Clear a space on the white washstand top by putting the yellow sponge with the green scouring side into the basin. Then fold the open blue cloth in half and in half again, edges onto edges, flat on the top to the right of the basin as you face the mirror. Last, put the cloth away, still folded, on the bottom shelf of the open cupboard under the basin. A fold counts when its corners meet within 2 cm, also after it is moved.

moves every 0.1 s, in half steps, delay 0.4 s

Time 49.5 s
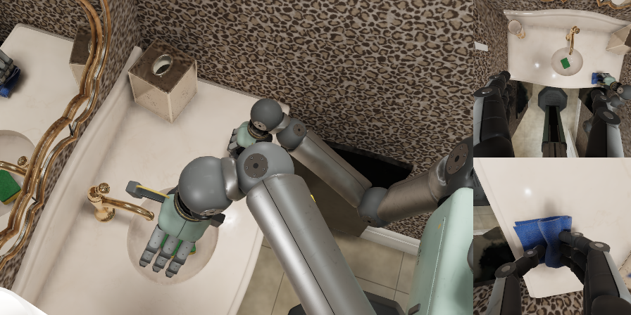C565 R524858422484599505405483527026t500477645i523521646m500522647r477521646e603832371 L483731328476597509532500595126t500576645i523426647m500426647r477426647e548674262

R528490492504500502500
R527482491508500505500t500499500i500501500m500501500r500501500
R520474490512496504500t500495500i500504500m500504500r500504500e535508507
R508470490516490504500t500493500i500507500m500507500r500507500e530506519
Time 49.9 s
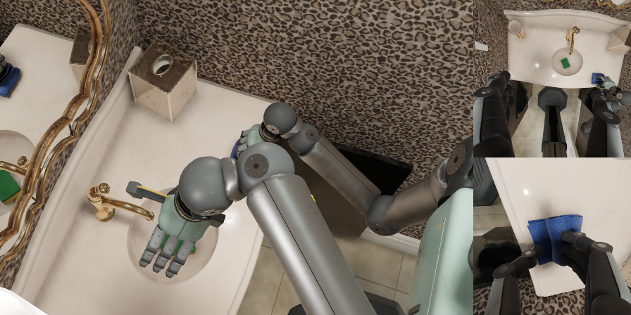C565 R530857420481598506406480527029t500476645i523523646m500523647r477523646e608834366 L483731328476597509532500595126t500576645i523426647m500426647r477426647e548674262

R497476495519474500500
R492486495517456494500
R490494495516446488500
R487498494518440487500
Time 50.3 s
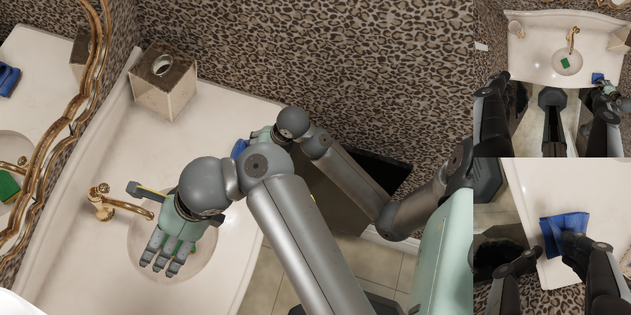C565 R534853419478597512406476523033t500474645i523525646m500525647r477525646e615835367 L483731327476597509532500595126t500576645i523426647m500426647r477426647e548675262

R487500494519438489500
R487500494519438489500
R487500494518438487500
R487500494519438486500
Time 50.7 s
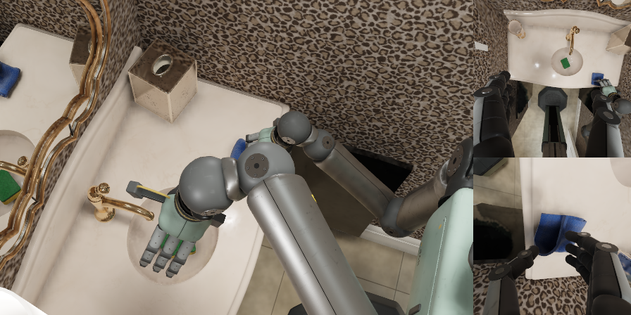C565 R533850418478596517402479493043t500469645i523530646m500530647r477530647e615835368 L483731328476597509532500595126t500576645i523426647m500426647r477426647e548675262

R486498492521438488500
R486498492521438488500
R487500494519442489500
R490500495517448490500
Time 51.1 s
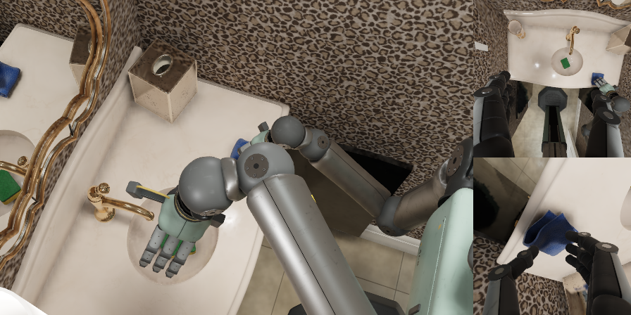C565 R529851417478595521419495442043t500469645i523530646m500530647r477530647e613835369 L483731328475597509532500595126t500576645i523426647m500426647r477426647e548675262

R492500495514460492500
R495498496509472495500
R498498497505484497500
hold
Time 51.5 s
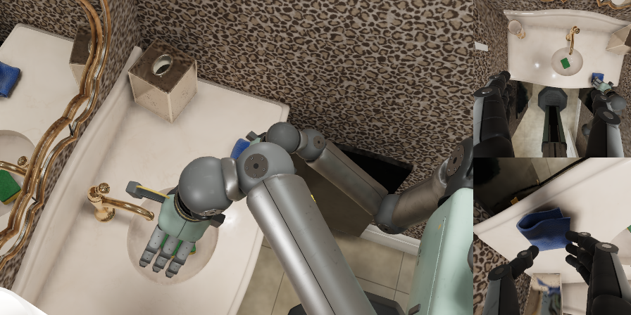C565 R525851416477594526453512413043t500469645i523530646m500530647r477530647e612835370 L483731328476597509532500595126t500576645i523426647m500426647r477426647e548675262

hold
R492500491499502494500
R483506480498502485500
R481512476499500482500
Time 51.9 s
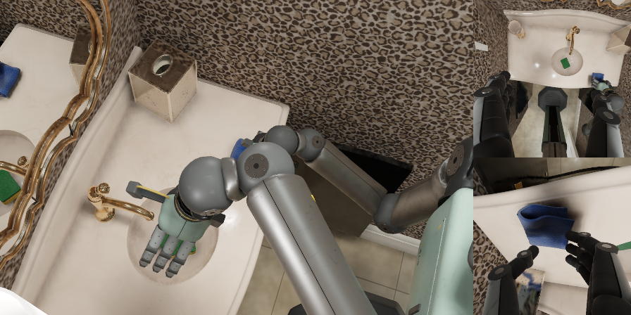C565 R524851415476593527471519406043t500469645i523530646m500530647r477530647e612834370 L483731328476597509532500595126t500576645i523426647m500426647r477426647e548675262

R483516480499500482500
R490522487496502486500
R497524495497502490500
R502516496
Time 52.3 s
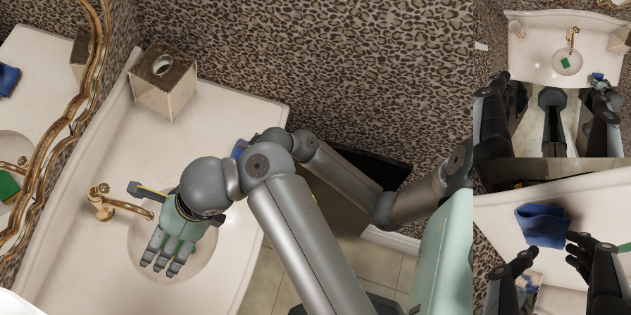C565 R522853413483595526471521406043t500469645i523530646m500530647r477530647e607833372 L483730328475597509532500595126t500576645i523426647m500426647r477426647e548675262

hold
hold
R502498499
hold
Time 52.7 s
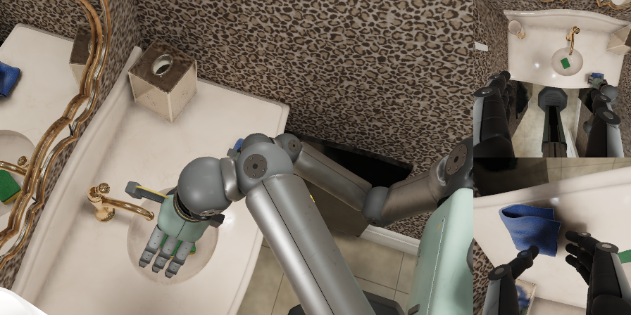C565 R520858411492597524473521406043t500469645i523530646m500530647r477530647e604832374 L483731328476597509532500595126t500576645i523426647m500426647r477426647e548675262

hold
hold
R500498500
hold
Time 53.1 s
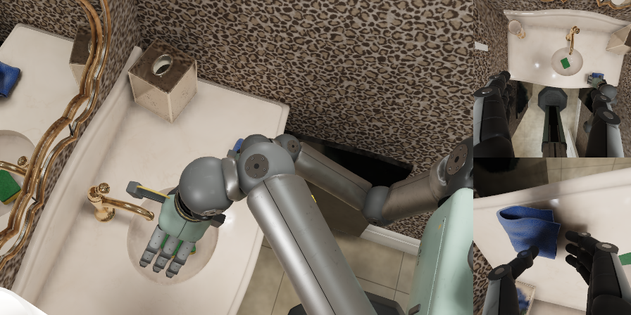C565 R520858411492597524473521406043t500469645i523530646m500530647r477530647e604832374 L483731327476597509532500595126t500576645i523426647m500426647r477426647e548675262

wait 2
R504502500505500497500
R507504500513500494500
R508504502513500494500
R509504504508500498500
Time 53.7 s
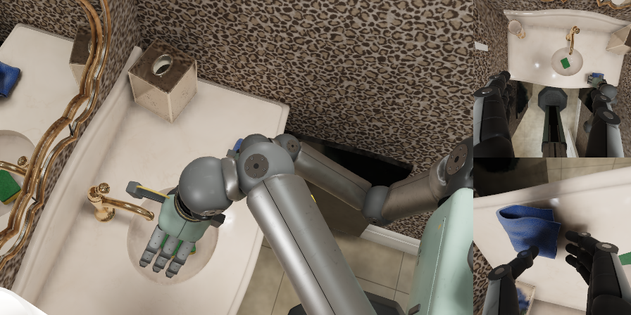C565 R520858411492597524473521406043t500469645i523530646m500530647r477530647e604832374 L483731328476597509532500595126t500576645i523426647m500426647r477426647e548675262

R511502503504500500500
R511500503
R512498504
R513498506
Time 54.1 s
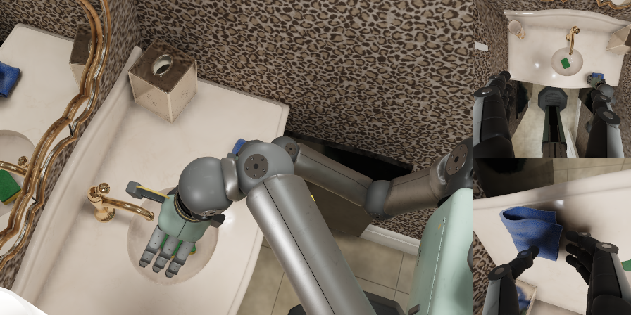C565 R521859411495595531474529408043t500469645i523530646m500530647r477530647e606832379 L483731328476597509532500595126t500576645i523426647m500426647r477426647e548675262

R513498506
R512498504
R508498502
hold
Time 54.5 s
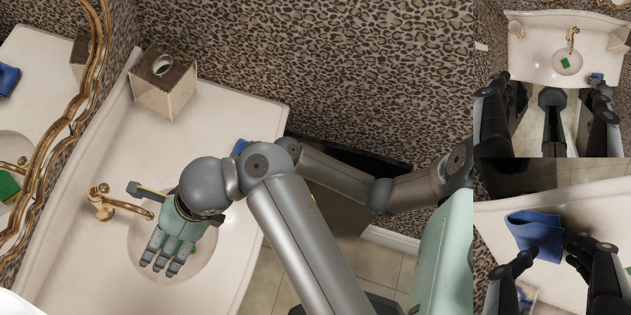C565 R523859413495594533474530408043t500469645i523530646m500530647r477530647e608832379 L483731328476597509532500595126t500576645i523426647m500426647r477426647e548675262

hold
R502498499502492499500
R500498500502484496500
R499498503502476496500
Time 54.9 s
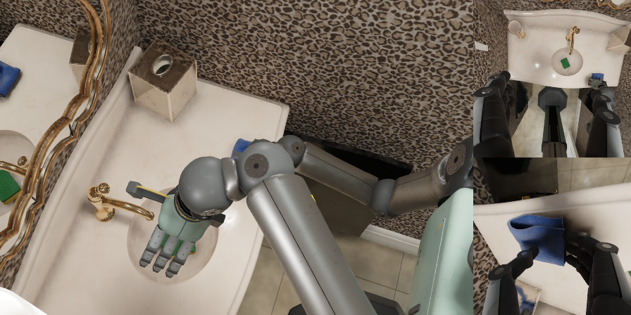C565 R525859414495594533473530408043t500469645i523530646m500530647r477530647e609833379 L483731328476597509532500595126t500576645i523426647m500426647r477426647e548675262

R499498503505470497500
R501498502505474497500
R501496502503482498500
hold
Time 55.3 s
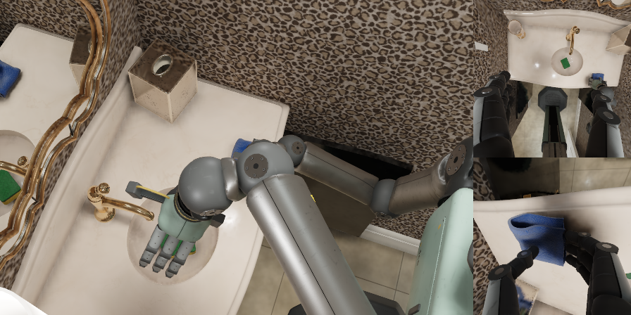C565 R525859414494594533482532407043t500469645i523530646m500530647r477530647e609833378 L483731328476597509532500595126t500576645i523426647m500426647r477426647e548675262

R502498499500498500500
hold
hold
R500498493498504501500
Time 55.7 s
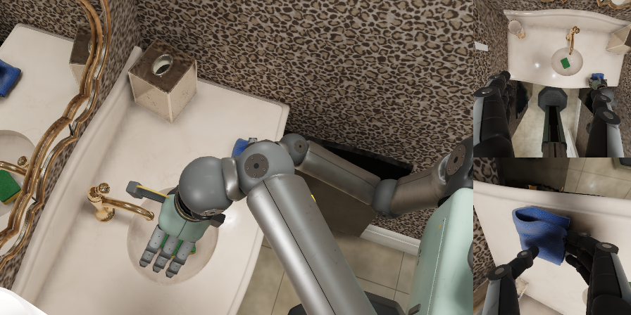C565 R524859415490593534498534406043t500469645i523530646m500530647r477530647e610833379 L483731328476597509532500595126t500576645i523426647m500426647r477426647e548675262

R498498489496510505500
R500496488492514507500
R504496491489518509500
R506496491489518509500
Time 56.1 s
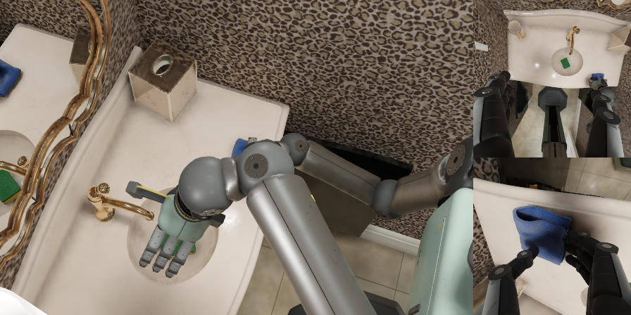C565 R524859414490594534498534406043t500469645i523530646m500530647r477530647e610833378 L483731328476597509532500595126t500576645i523426647m500426647r477426647e548675262

R508494493489518509500
R506494494491514508500
R505496497493508504500
R503498498497504502500
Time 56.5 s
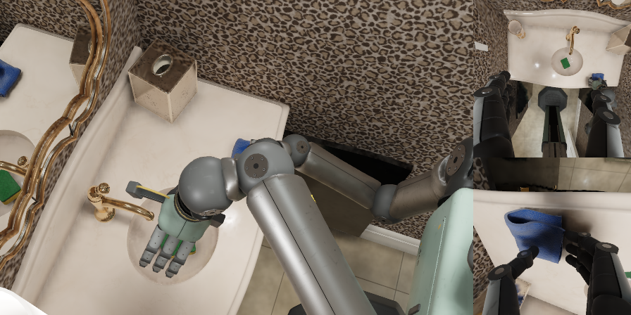C565 R524859412488595528484526405043t500469645i523530646m500530647r477530647e610834374 L483731328476597509532500595126t500576645i523426647m500426647r477426647e548675262

hold
hold
hold
Re506498517
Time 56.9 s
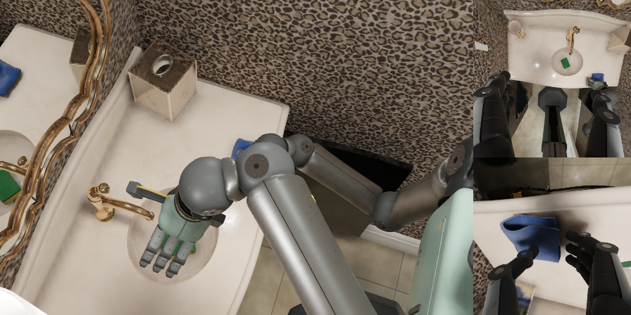C565 R525858412487596524476520405043t500469645i523530646m500530647r477530647e610834371 L483731327476597509532500595126t500576645i523426647m500426647r477426647e548675262

Re515498528
R500498500e516498530
Re512498528
R502498499e510498529
R503494498500496500500t500503500i500497500m500496500r500497500e506500517
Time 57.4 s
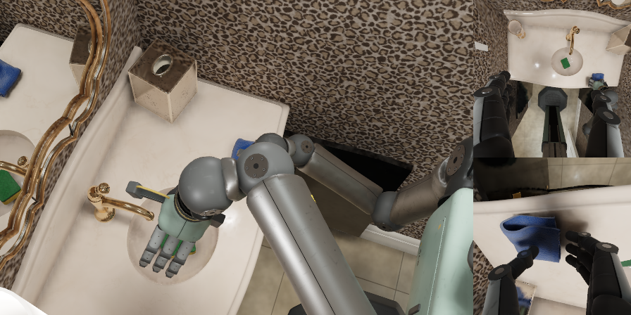C565 R525858412487596524476521405043t500469645i523530646m500530647r477530647e612834373 L483731327476597509532500595126t500576645i523426647m500426647r477426647e548674262

R504486500499490498500t500505500i500495500m500495500r500495500e496500498
R508480502497480499500m500495500e492502479
R513478506498472501500t500505500i500495500m500495500r500495500e495504468
R521484511498468501500t500505500i500495500m500495500r500495500
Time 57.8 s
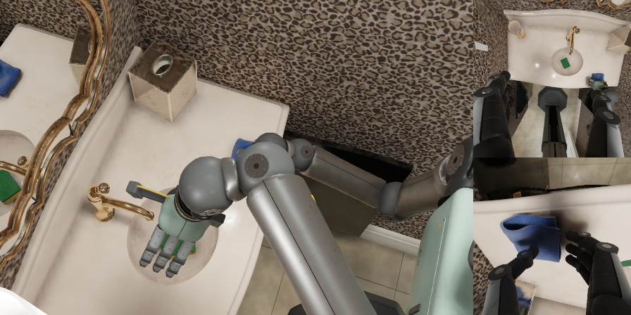C565 R525858412487596524476521405043t500469645i523530646m500530647r477530647e615834378 L483731328476597509532500595126t500576645i523426647m500426647r477426647e548675262

R524490513498466501500t500505500
R525496515499466503500t500503500i500499500m500498500r500499500
R525498515498466501500t500501500i500499500m500499500r500499500
R525500515499464498500t500501500m500499500
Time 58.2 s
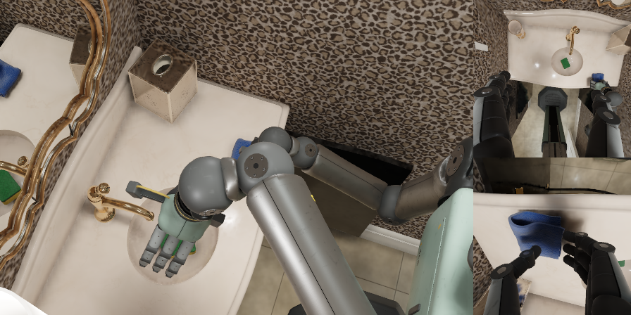C565 R526855413484596521490519402034t500473645i523525646m500525647r477525646e614834374 L483731328476597509532500595126t500576645i523426647m500426647r477426647e548675262

R525500515499464498500t500504499i500498500m500497500r500497500
R524502513499466498500t500501500i500501500m500499500r500500501e481494476
R520504509499470498500i500499500r500499500
R514508508499480498500
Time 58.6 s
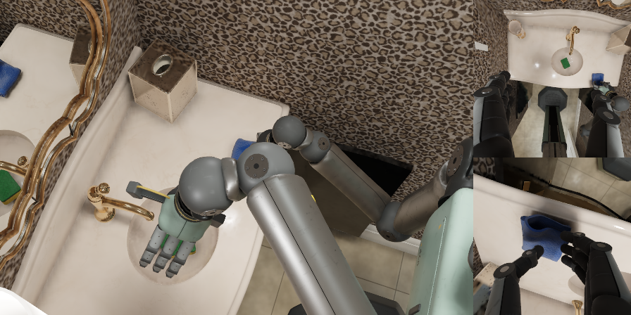C565 R532854417478597513518517403026t500477645i523522646m500522647r477522646e611835361 L483730328476597509532500595126t500576645i523426647m500426647r477426647e548675262

R511514507500490496500
R510518505500498493500
R509524504500500493500
R507524503500500493500
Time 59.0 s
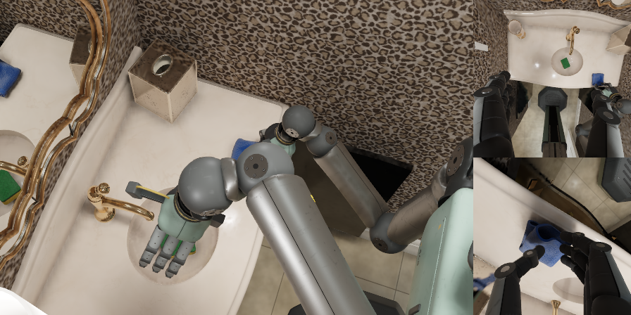C565 R536855419476597507541516410023t500479645i523521646m500520647r477521647e607833356 L483731328476597509532500595126t500576645i523426647m500426647r477426647e548674262

R504518502
R502514499
R502512499
R502510499
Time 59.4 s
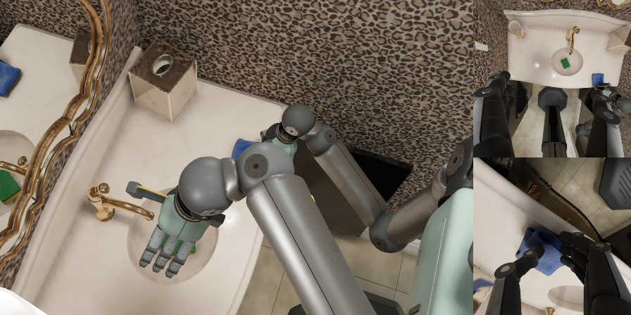C565 R538860421481598506544514411024t500479645i523521646m500520647r477520647e609834358 L483731328476597509532500595126t500576645i523426647m500426647r477426647e548674262

R502504499501500497500t500499500
Rr500501500
R502500499500500500500
hold
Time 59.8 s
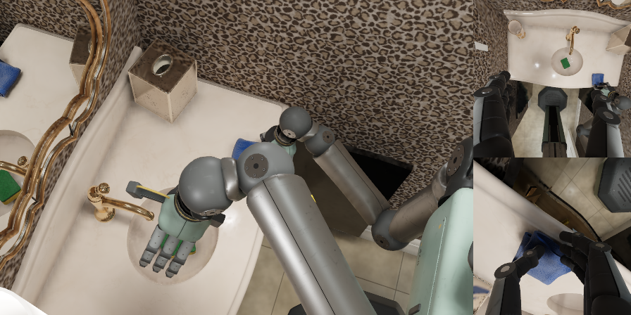C565 R538863421482598506544513411024t500479645i523521646m500520647r477520646e610834359 L483731328476597509532500595126t500576645i523426647m500426647r477426647e548674262

Rt500499501r500501501
R503500501500504500500t500496501i500503500m500503500r500504501
R501502502498510501500t500495501r500505501
R502502503498512501500t500494500i500504500m500504500r500506500
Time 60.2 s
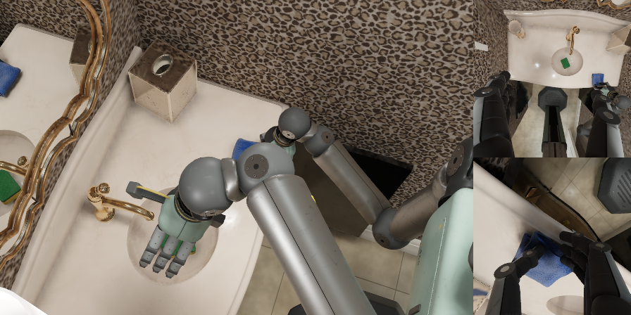C565 R538863421483598506544513411024t500478644i523521646m500520647r477520646e610834359 L483731327476597509532500595126t500576645i523426647m500426647r477426647e548674262

R502502503498512501500t500492500i500503500m500504500r500508500
R502502503498510501500m500502500r500507501
R502500503497508499500t500490501i500504500m500504500r500510501
R502500503497508499500
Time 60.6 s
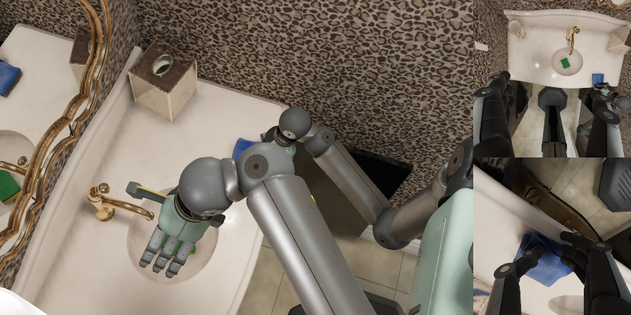C565 R538864421483598506540513409027t500477645i523523646m500522647r477521646e611834360 L483731327476597509532500595126t500576645i523426647m500426647r477426647e548674262

R500500504498508501500t500489501i500505500m500505500r500510501
R502500503498506501500r500508500
Rt500493500r500502500
R502490499499500503500r500497500
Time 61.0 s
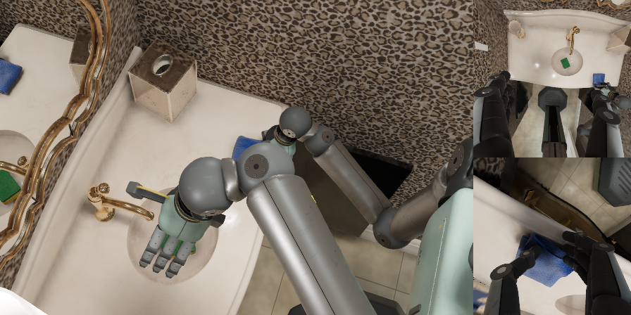C565 R539864422483598506533511406037t500471645i523526646m500526647r477528646e610834360 L483731327476597509532500595126t500576645i523426647m500426647r477426647e548674262

R502474499499500505500t500502500i500499500m500498500r500497500
R499460498500500507500t500508499i500497500m500496499r500496499
R498456497501502509500t500512498i500495499m500494499r500496499
R493464492502510508500
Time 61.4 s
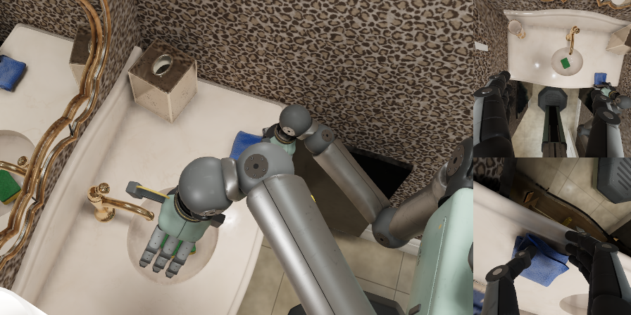C565 R539864423482598505530511405048t500464645i523530646m500530647r477535647e610834360 L483731328476597509532500595126t500576645i523426647m500426647r477426647e548674262

R486478488505522504500t500500501i500502500m500503500r500499500
R482492485505530501500i500504501
R480496482504532502500
R477498481504532502500
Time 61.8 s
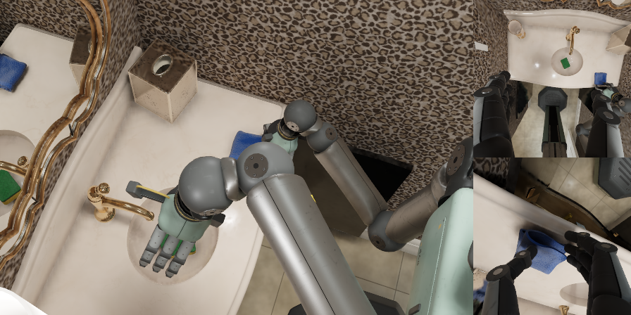C565 R538856423477597506528512405038t500470644i523527646m500526646r477530646e607833357 L483731328476597509532500595126t500576645i523426647m500426647r477426647e548674262

R476498480504532502500
R477498481504530502500t500499500
R478498483504530502500
R482498485504526502500
